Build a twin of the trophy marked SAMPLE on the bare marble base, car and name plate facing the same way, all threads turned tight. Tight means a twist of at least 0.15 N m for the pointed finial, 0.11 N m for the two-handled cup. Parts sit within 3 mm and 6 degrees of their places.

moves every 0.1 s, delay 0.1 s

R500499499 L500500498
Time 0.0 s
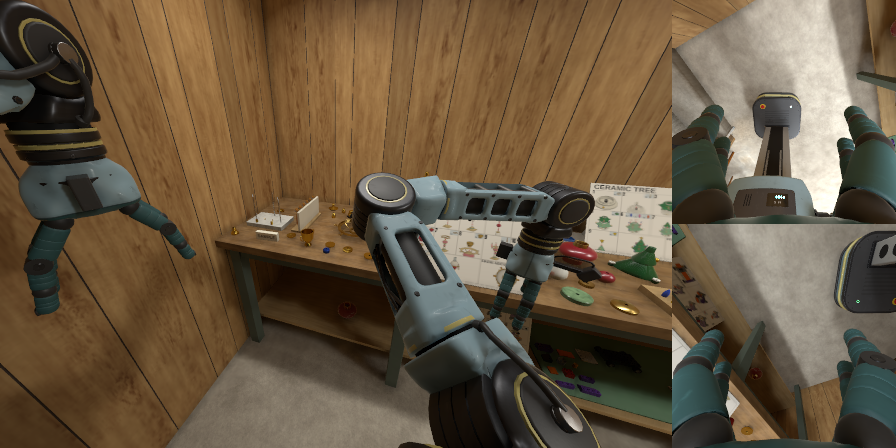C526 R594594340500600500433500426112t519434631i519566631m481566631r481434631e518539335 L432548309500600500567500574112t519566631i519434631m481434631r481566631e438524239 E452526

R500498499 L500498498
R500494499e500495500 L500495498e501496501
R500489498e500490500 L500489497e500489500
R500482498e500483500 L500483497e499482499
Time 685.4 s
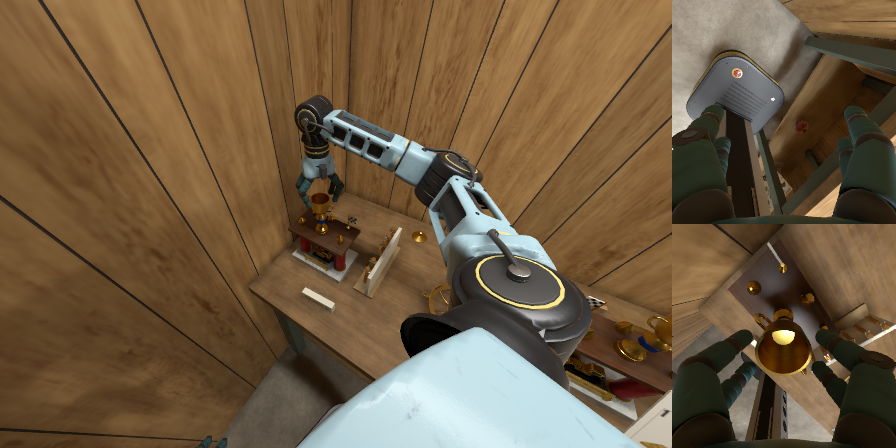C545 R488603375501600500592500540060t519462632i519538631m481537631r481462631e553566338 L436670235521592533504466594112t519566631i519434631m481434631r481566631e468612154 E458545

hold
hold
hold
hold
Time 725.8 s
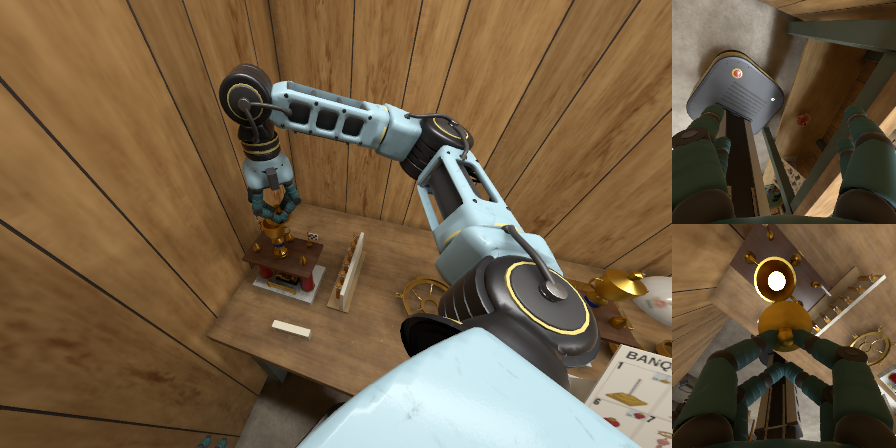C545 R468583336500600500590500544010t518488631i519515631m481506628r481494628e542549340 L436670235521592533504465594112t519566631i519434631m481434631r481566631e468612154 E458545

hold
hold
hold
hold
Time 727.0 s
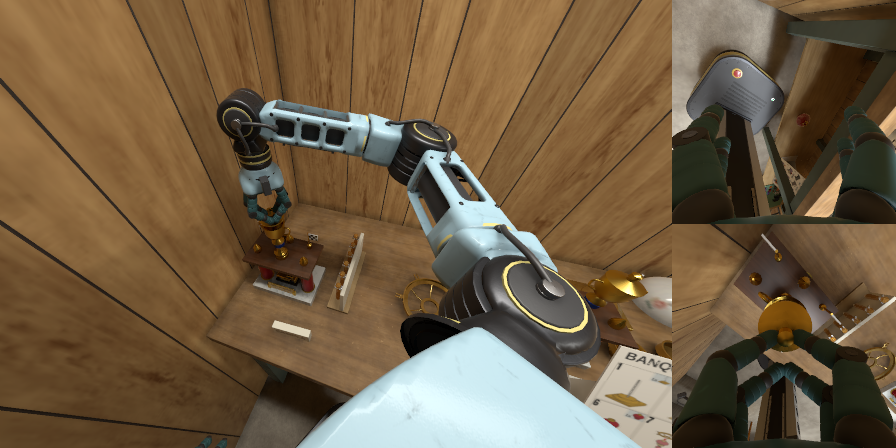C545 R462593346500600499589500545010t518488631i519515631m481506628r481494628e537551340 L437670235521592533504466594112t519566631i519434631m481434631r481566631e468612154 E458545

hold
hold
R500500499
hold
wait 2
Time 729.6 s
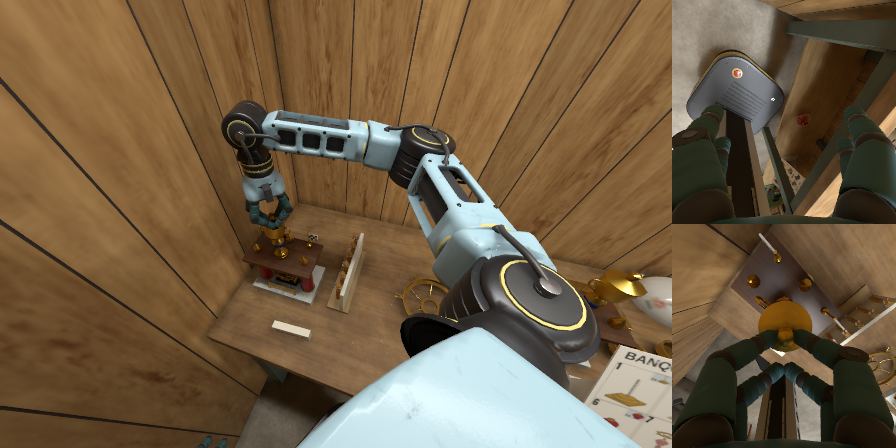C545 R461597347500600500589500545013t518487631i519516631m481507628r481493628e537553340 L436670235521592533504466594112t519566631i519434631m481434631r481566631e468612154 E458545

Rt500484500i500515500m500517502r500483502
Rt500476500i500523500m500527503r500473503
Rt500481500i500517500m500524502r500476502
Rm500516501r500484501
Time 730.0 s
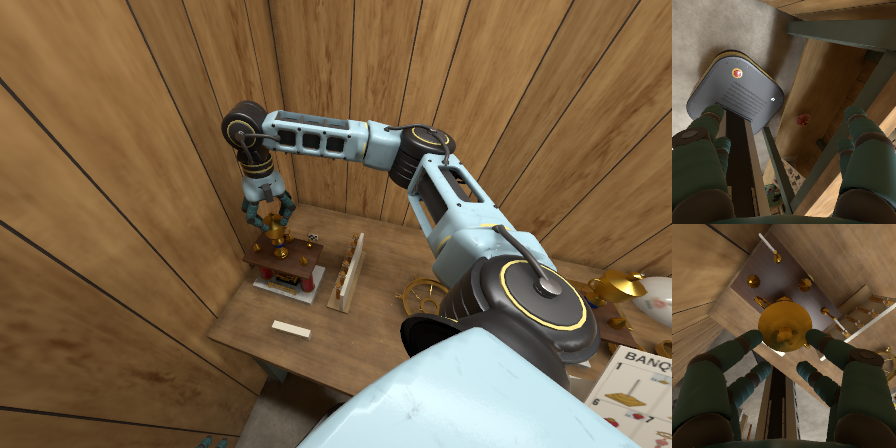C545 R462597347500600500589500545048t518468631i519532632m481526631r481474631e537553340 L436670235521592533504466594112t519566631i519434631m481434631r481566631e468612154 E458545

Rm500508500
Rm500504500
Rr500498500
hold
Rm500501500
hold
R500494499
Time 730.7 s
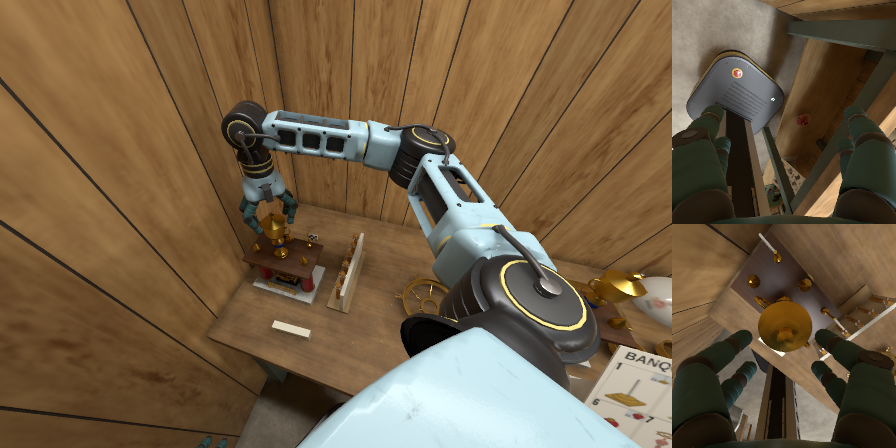C545 R461597347500600500589500545059t518462631i519538631m481537631r481462631e537553340 L436670235521592533504466594112t519566631i519434631m481434631r481566631e468612154 E458545

R500487499
R500472499
R501460497
R502454486
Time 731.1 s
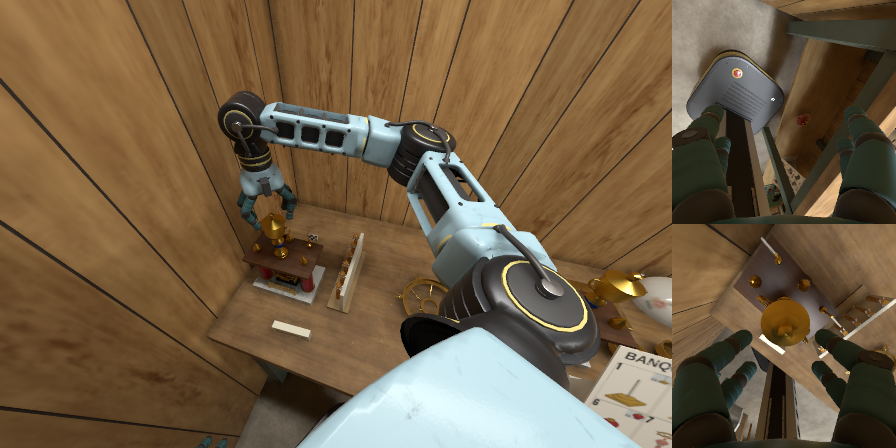C545 R461592347499600500589500545059t518462631i519538631m481538631r481462631e537552340 L436670235521592533504466594112t519566631i519434631m481434631r481566631e468612154 E458545

R504457471e499479497
R506470454e503479497
R508484442e503482497
R509495434
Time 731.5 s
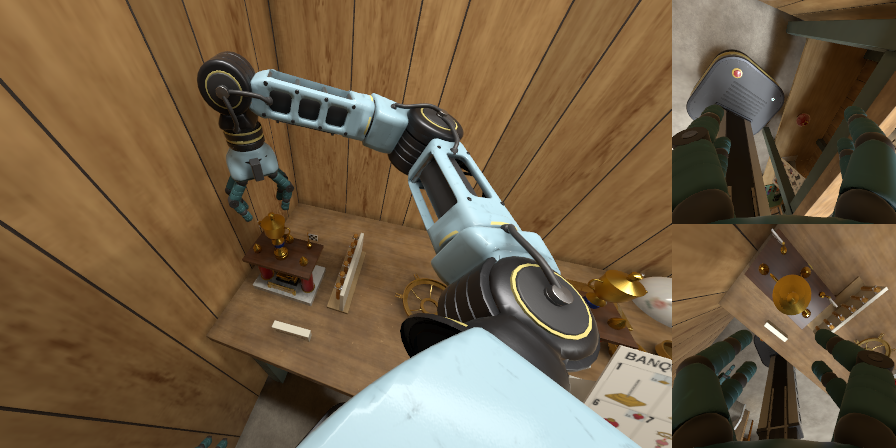C545 R463579337499600501589500545060t518462631i519538631m481538631r481462631e536546339 L436670235521592533504466594112t519566631i519434631m481434631r481566631e468612154 E458545

R510499432
R510500435
R509500440
R507501453
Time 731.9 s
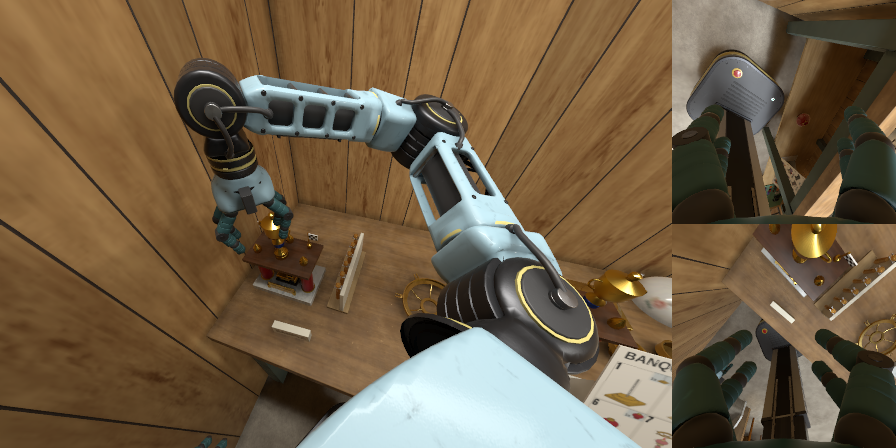C545 R465578316499600501589500545060t518462631i519538631m481538631r481462631e536542338 L436670235521592533504466594112t519566631i519434631m481434631r481566631e468612154 E458545

R505501466
R503500480
hold
hold
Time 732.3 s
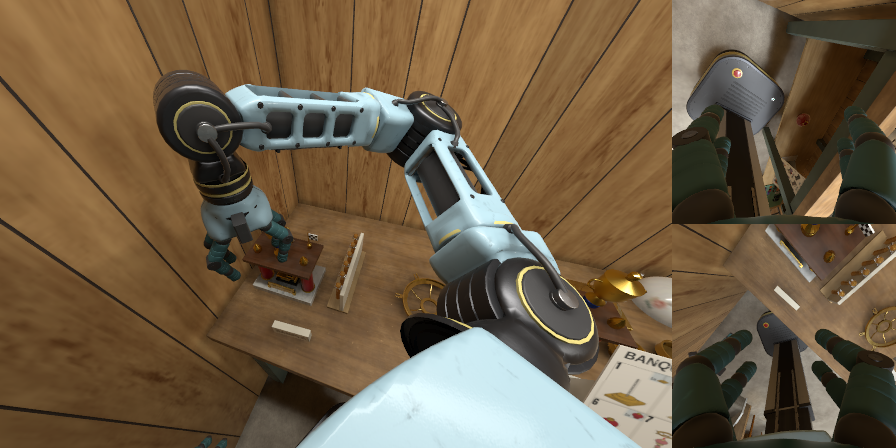C545 R467578305499600501589500545060t518462631i519538631m481538631r481462631e533541338 L436670235521592533504465594112t519566631i519434631m481434631r481566631e468612154 E458545

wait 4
R501500499
hold
hold
R507500501
R513500502
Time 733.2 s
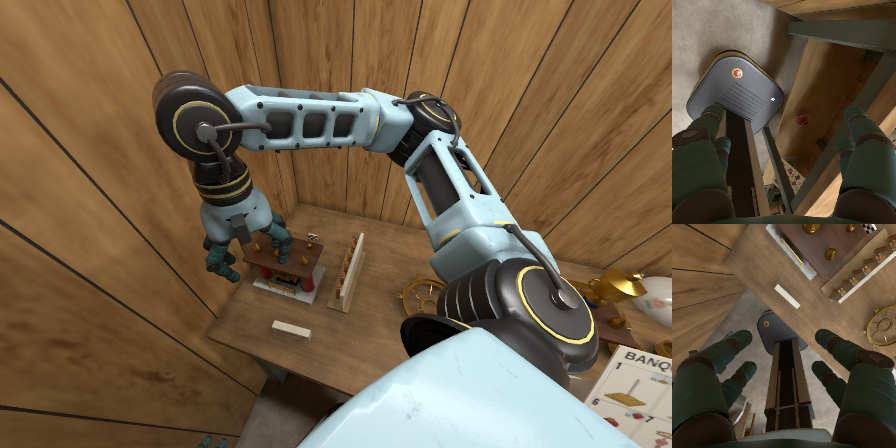C545 R467578304500600500589500545060t518462631i519538631m481538631r481462631e533541338 L436670235521592533504466594112t519566631i519434631m481434631r481566631e468612154 E458545

R526500505
R539500508
R551500511
R558499512
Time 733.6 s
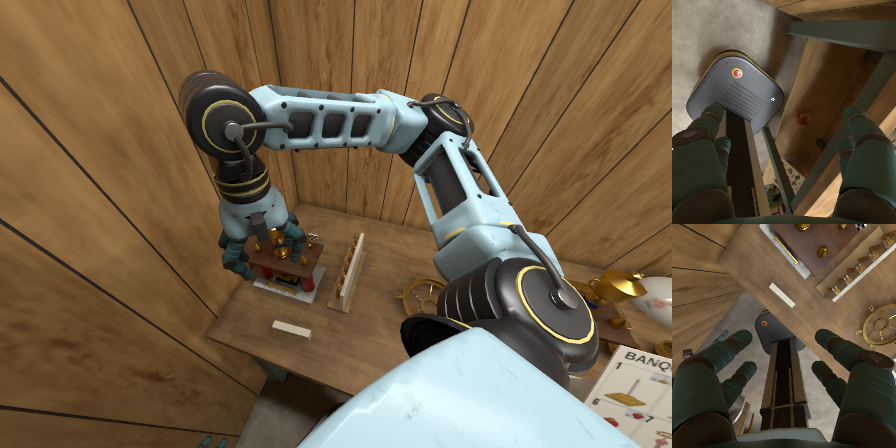C545 R474579306499600500589501545060t518462631i519538631m481538631r481462631e541542339 L437670235521592533504465594112t519566631i519434631m481434631r481566631e468612154 E458545

R562499513
R562500513
R559500512
R552500510
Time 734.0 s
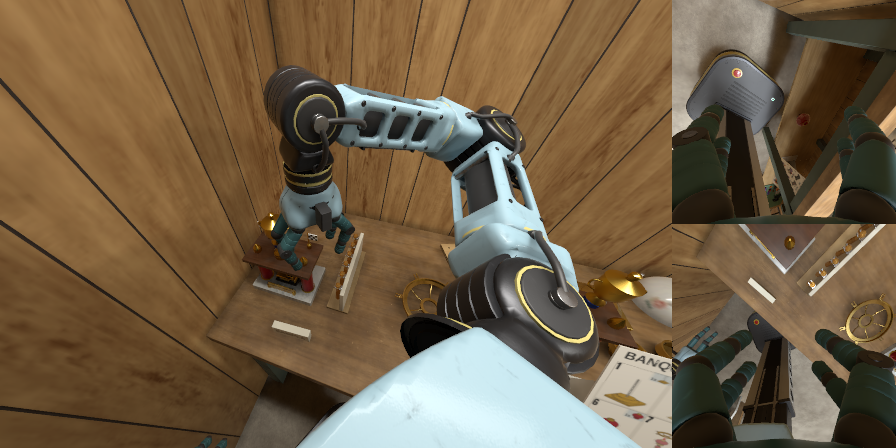C545 R493578311498600500589501545060t518462631i519538631m481538631r481462631e562547336 L436670235521592533504465594112t519566631i519434631m481434631r481566631e468612154 E458545

R540499507
R527500505
R515500502
hold
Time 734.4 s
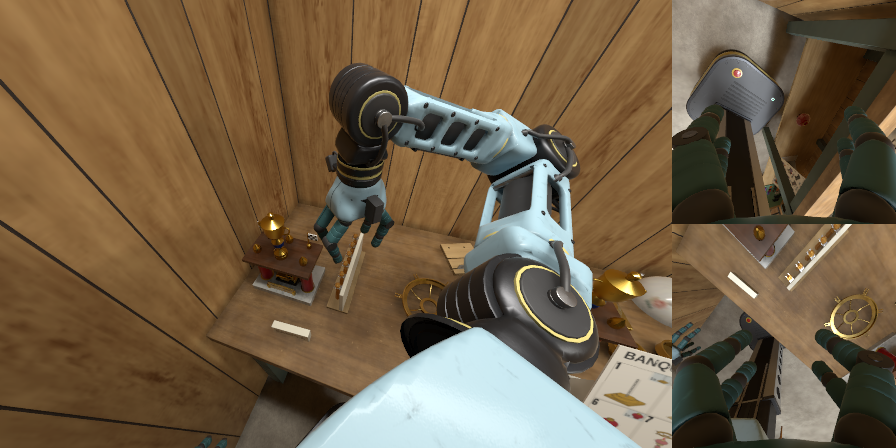C545 R508579314498600500589501545060t518462631i519538631m481538631r481462631e578551329 L436670235521592533504465594112t519566631i519434631m481434631r481566631e468612154 E458545

hold
hold
hold
hold
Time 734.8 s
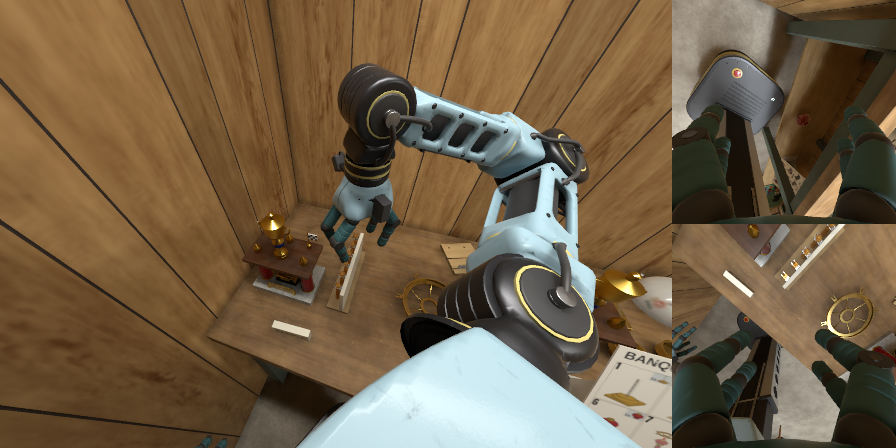C545 R510579314499600500589500545060t518462631i519538631m481538631r481462631e580551328 L436670235521592533504466594112t519566631i519434631m481434631r481566631e468612154 E458545

hold
hold
hold
hold
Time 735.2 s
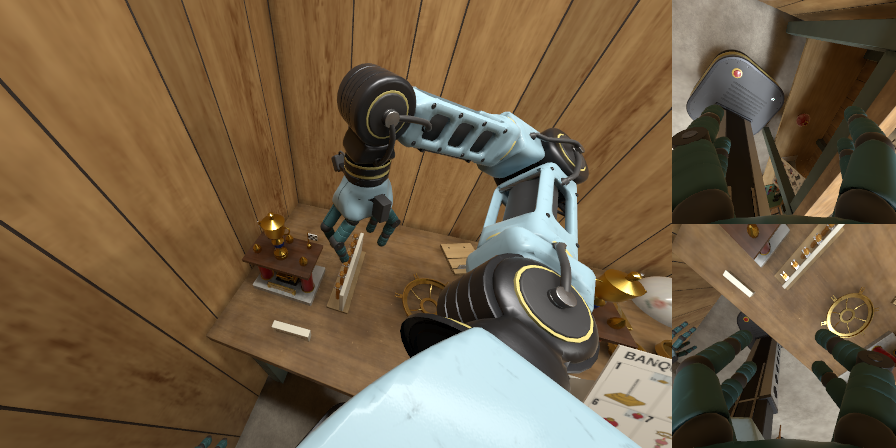C545 R510579314500600500589500545060t518462631i519538631m481538631r481462631e579551328 L436670235521592533504466594112t519566631i519434631m481434631r481566631e468612154 E458545

hold
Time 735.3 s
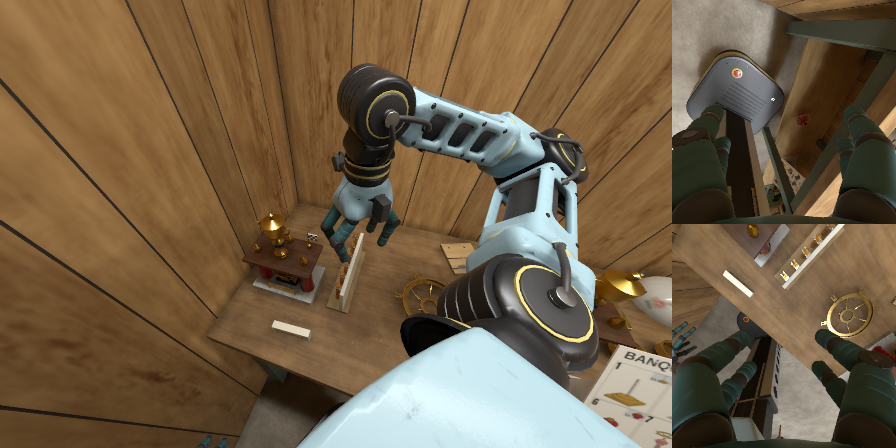C545 R510579314500600500589500545060t518462631i519538631m481538631r481462631e579551328 L436670235521592533504466594112t519566631i519434631m481434631r481566631e468612154 E458545

R500499499
done
